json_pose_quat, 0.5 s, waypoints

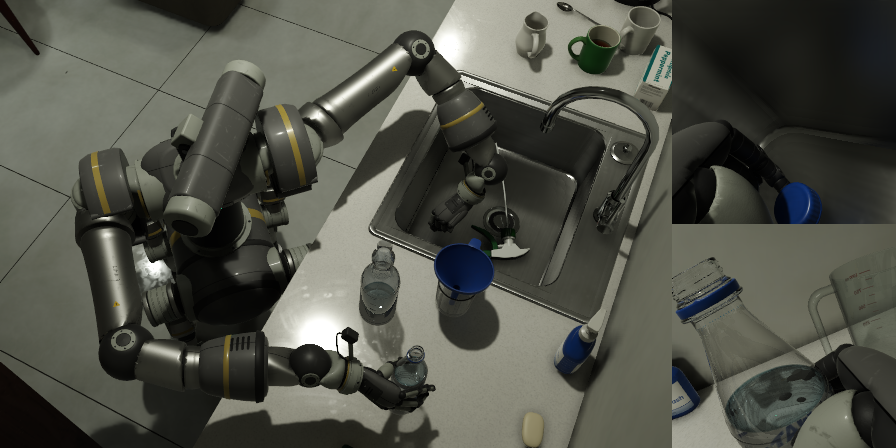R 722 265 1013, -22 85 -47, 97 26 0, 45, tips 11 12 105, 18 75 108, 3 65 106, -11 70 102, -23 75 92. L 329 516 782, 0 -1 -100, -21 98 0, 14, tips 11 -21 104, 13 -58 105, 6 -37 53, -8 -36 47, -18 -35 43. Camera 1069 -4 2229, -49 16 -86, 32 95 0
{"right": {"position": [0.722, 0.265, 1.013], "rotation": [0.407, -0.523, -0.680, -0.315], "gripper": 0.045, "thumb": [0.011, 0.012, 0.105], "index": [0.018, 0.075, 0.108], "middle": [0.003, 0.065, 0.106], "ring": [-0.011, 0.070, 0.102], "little": [-0.023, 0.075, 0.092]}, "left": {"position": [0.329, 0.516, 0.782], "rotation": [0.000, 0.108, -0.994, 0.003], "gripper": 0.014, "thumb": [0.011, -0.021, 0.104], "index": [0.013, -0.058, 0.105], "middle": [0.006, -0.037, 0.053], "ring": [-0.008, -0.036, 0.047], "little": [-0.018, -0.035, 0.043]}}

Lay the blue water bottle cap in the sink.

{"right": {"position": [0.722, 0.266, 1.012], "rotation": [0.408, -0.523, -0.679, -0.314], "gripper": 0.031, "thumb": [0.018, 0.058, 0.090], "index": [0.017, 0.055, 0.107], "middle": [0.003, 0.053, 0.103], "ring": [-0.010, 0.066, 0.102], "little": [-0.023, 0.076, 0.092]}, "left": {"position": [0.329, 0.515, 0.752], "rotation": [0.001, 0.108, -0.994, 0.000], "gripper": 0.001, "thumb": [0.014, -0.037, 0.100], "index": [0.015, -0.041, 0.101], "ring": [-0.009, -0.036, 0.047]}}
